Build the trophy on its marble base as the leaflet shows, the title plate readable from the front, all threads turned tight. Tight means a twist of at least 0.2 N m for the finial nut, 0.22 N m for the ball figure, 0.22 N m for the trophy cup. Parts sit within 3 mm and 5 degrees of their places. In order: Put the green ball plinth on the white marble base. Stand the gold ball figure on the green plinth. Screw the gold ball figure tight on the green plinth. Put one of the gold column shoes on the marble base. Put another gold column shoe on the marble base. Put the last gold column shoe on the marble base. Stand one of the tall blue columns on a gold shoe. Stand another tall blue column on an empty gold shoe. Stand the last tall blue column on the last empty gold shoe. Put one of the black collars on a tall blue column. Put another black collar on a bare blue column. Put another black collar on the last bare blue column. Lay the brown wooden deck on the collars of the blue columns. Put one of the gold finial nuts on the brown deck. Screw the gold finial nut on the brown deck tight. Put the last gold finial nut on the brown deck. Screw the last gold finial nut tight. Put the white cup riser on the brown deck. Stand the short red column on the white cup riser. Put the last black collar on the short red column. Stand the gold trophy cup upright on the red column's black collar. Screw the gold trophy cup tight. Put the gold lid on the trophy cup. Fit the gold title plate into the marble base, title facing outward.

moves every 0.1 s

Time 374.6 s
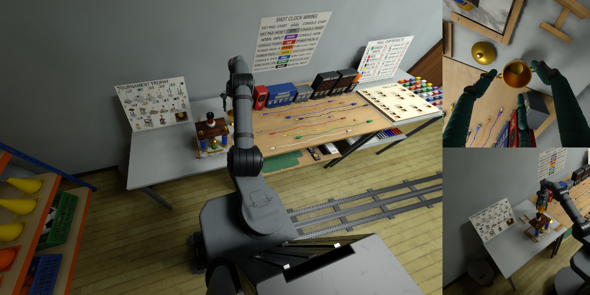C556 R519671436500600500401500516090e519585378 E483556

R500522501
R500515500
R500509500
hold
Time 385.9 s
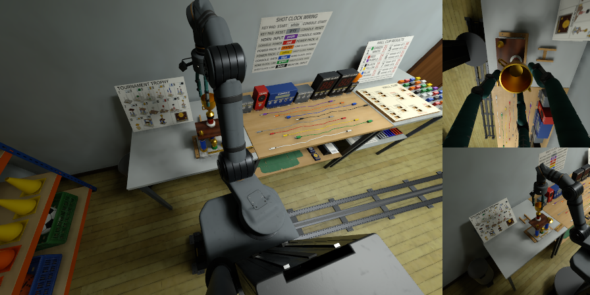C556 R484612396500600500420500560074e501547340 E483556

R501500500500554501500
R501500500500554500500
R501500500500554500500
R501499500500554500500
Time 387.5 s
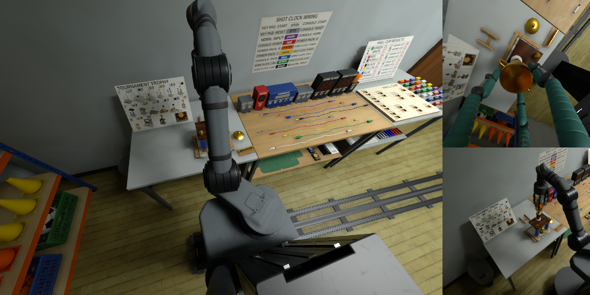C556 R485612396500600500600500496074e493552339 E483556

R501499500500499500509
hold
hold
R498500500500499500500
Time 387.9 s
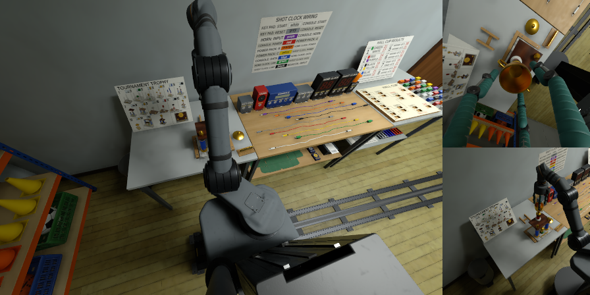C556 R485612396500600500600500496084e493552339 E483556

R498496500500492500500
R499492499500483500500
R500493500500468500500
R500498500500456500500
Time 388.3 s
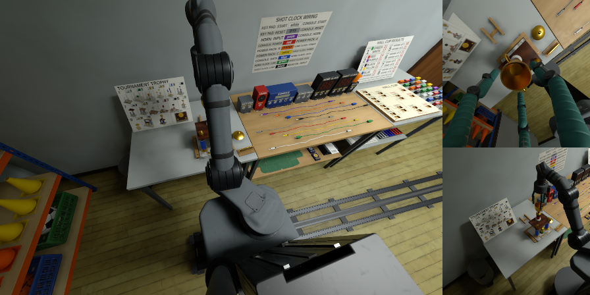C556 R484609396500600500595500532084e494551340 E483556

R500501500500450500500
R500500500500449500500
R500500500500449500500
R500500500500449500500
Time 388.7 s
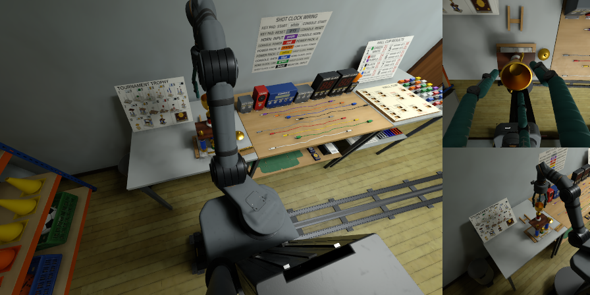C556 R484609396500600500546500589084e497549339 E483556

R500500500500449500500
R500500500500450500500
R500499500500450500500
R500500500500449500500
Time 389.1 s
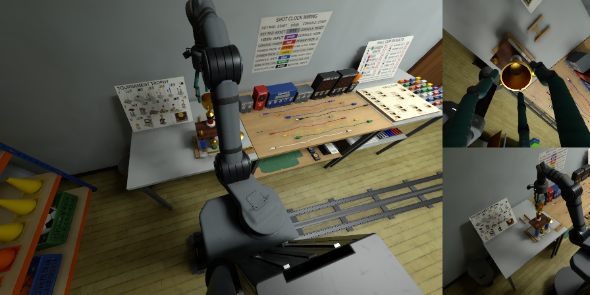C556 R484609396500600500471500596084e499547340 E483556

R500500500500449500500
R500500500500449500500
R500500500500449500500
R500500500500450500500
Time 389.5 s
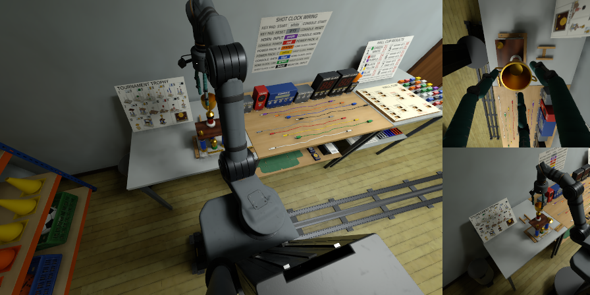C556 R484609396500600500412500548084e502547340 E483556

R501500500500450500500
R500500500500449500500
R500500500500449500500
R500500500500449500500
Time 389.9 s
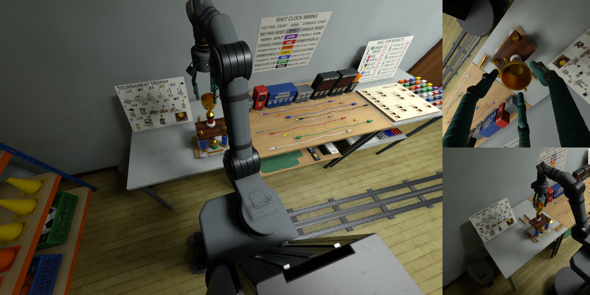C556 R484609396500600500404500473084e505546341 E483556

R500500500500449500500
R500500500500450499500
R500500500500450499500
R500500500500449500500
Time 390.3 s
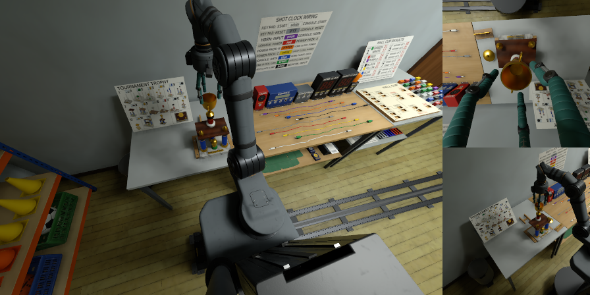C556 R484609396500600500450500413084e507546342 E483556

R500500500500449500500
R500500500500449500500
R500500500500450500500
R500501500500453500500
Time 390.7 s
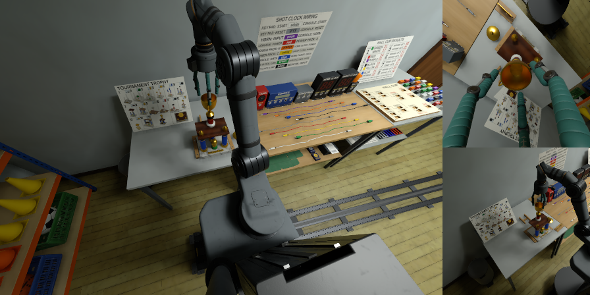C556 R484609396500600500524500403084e509547343 E483556

R500505500500467500500
R500509500500483500500
R500507500500494500500
R500502500
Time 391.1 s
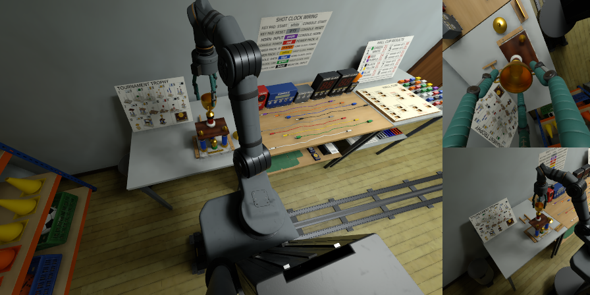C556 R484612395500600500547500412084e510547343 E483556

R500499500500500500500
hold
hold
R500500500500500500487
R500500500500504500500
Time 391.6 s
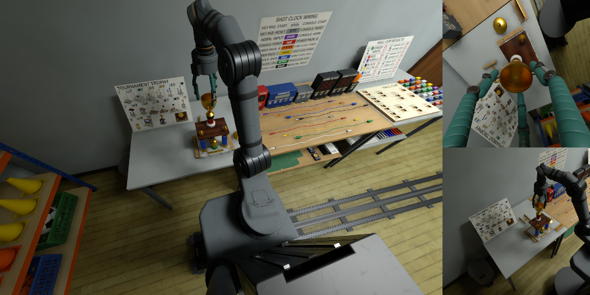C556 R484612396500600500546500411083e510547343 E483556

R500500500500522500500
R500500500500541500500
R500500500500550500500
R500500500500552500500
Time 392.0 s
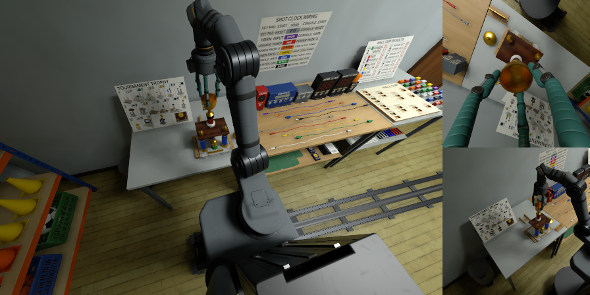C556 R484612396500600500487500401075e509547342 E483556

R500500500500552500500
R500500500500552500500
R500500500500552501500e492499497
R500500500500552501500
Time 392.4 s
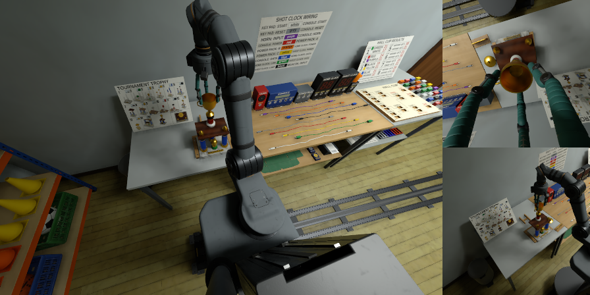C556 R484612396500600500420500439074e506546341 E483556

R501500500500551501500
R501500500500551501500
R501500500500552501500
R501500500500552500500
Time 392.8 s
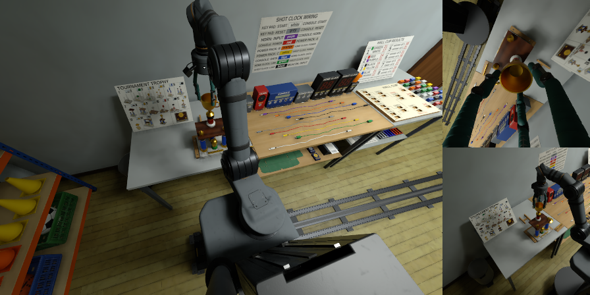C556 R484612396500600500401500514074e504546340 E483556

R501500500500551501500
R501500500500551501500
R501500500500552500500
R501500500500552500500
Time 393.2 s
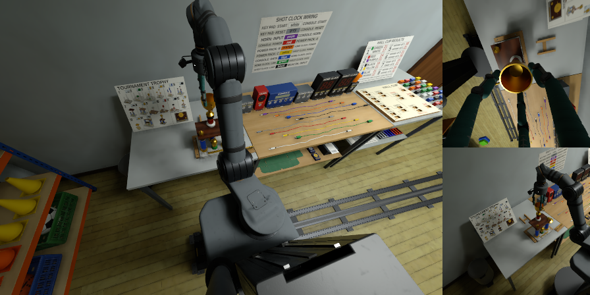C556 R484612396500600500440500580074e501547340 E483556

R500500500500552501500
R500500500500551501500
R500500500500551501500
R500500500500551501500
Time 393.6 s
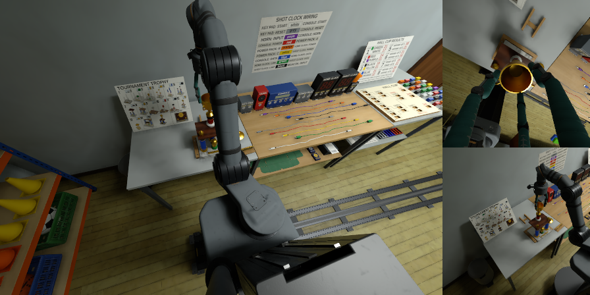C556 R484612396500600500513500599074e499547339 E483556

R500500500500552501500
R500500500500552501500
R500500500500551501500
R500500500500551501500
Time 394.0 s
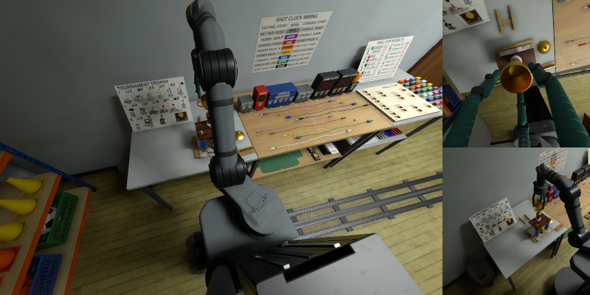C556 R484612396500600500579500561074e496549339 E483556

R500500500500552501500
R500500500500552501500
R500500500500551501500
R500500500500548501500
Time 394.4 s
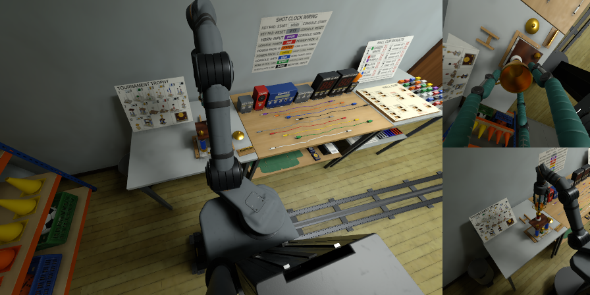C556 R484612396500600500599500487074e494550339 E483556

R500500500500530501500
hold
hold
hold
R500500500500500500510
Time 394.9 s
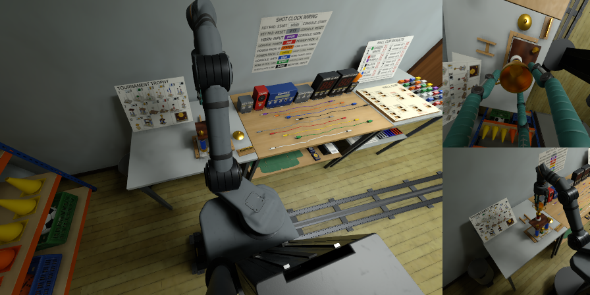C556 R484612396500600500595500470074e494551339 E483556

R500500500500500500509
hold
hold
R500497500500496501500
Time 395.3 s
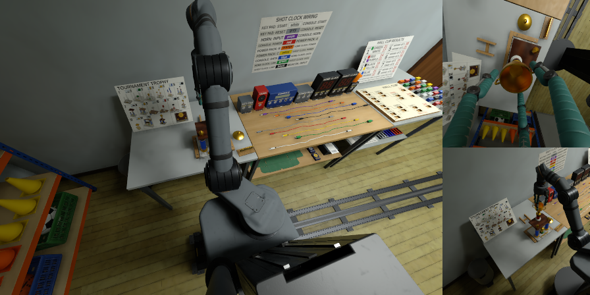C556 R484612396500600500595500470084e494551339 E483556

R500493500500489500500
R500492500500476500500
R500496500500461500500
R500499500500452500500
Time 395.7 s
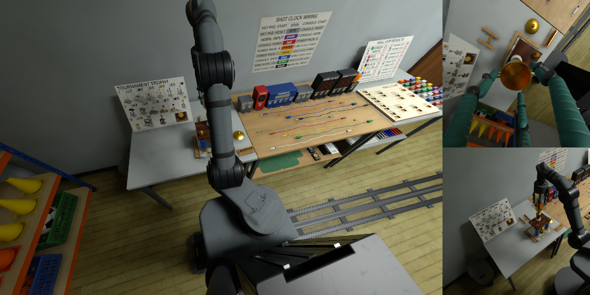C556 R484609396500600500600500506084e495550340 E483556

R500500500500449500500
R500500500500449500500
R500500500500449500500
R500500500500449500500
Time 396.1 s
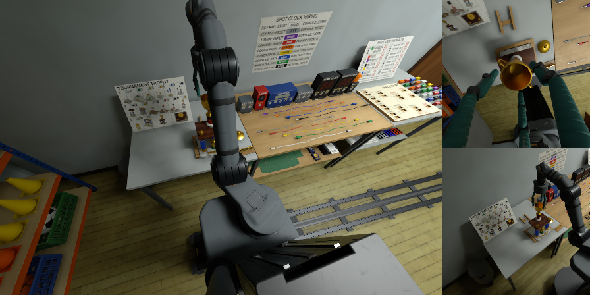C556 R484609396500600500567500574084e498548340 E483556

R500500500500450500500
R500500500500450500500
R500500500500449500500
R500500500500449500500
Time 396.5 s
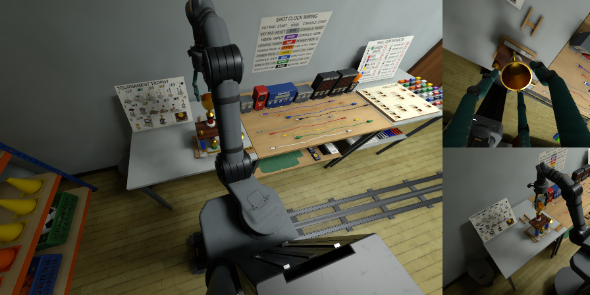C556 R484609396500600500497500600084e500547340 E483556

R500500500500449500500
R500500500500450500500
R500500500500450500500
R500500500500449500500
